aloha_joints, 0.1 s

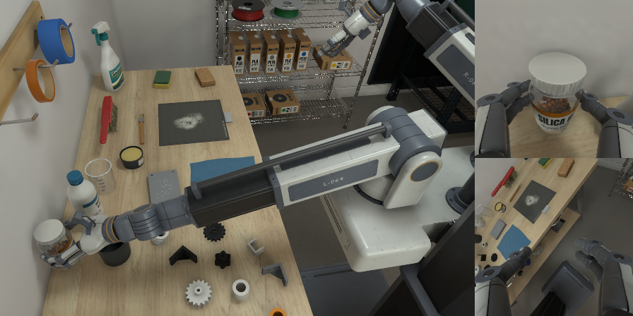R joints -27 112 67 23 -85 83, 500 168 313, 20 54 -82, 65 -70 -30, 68, tips 0 -44 146, 12 42 147, -12 42 147. L joints 92 75 162 53 -14 33, 70 957 91, 16 91 -38, 99 -17 0, 63, tips 0 42 145, 12 -38 146, -12 -38 146. Torso joints 702. Camera -424 639 817, 69 -15 -70, -18 -98 4
[1.604, 1.316, 0.162, 0.932, -0.238, 0.577, 0.50, 0.000, 0.042, 0.145, 0.012, -0.038, 0.146, -0.012, -0.038, 0.146, -0.471, 1.954, 0.067, 0.401, -1.490, 1.446, 0.54, 0.000, -0.044, 0.146, 0.012, 0.042, 0.147, -0.012, 0.042, 0.147, 0.702]

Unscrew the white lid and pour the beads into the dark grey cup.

[1.610, 1.404, 0.137, 0.742, -0.311, 0.770, 0.38, 0.000, 0.012, 0.138, 0.012, -0.014, 0.141, -0.012, -0.015, 0.141, -0.552, 1.948, 0.083, 0.351, -1.478, 1.620, 0.61, 0.000, -0.047, 0.146, 0.012, 0.046, 0.147, -0.012, 0.046, 0.147, 0.702]
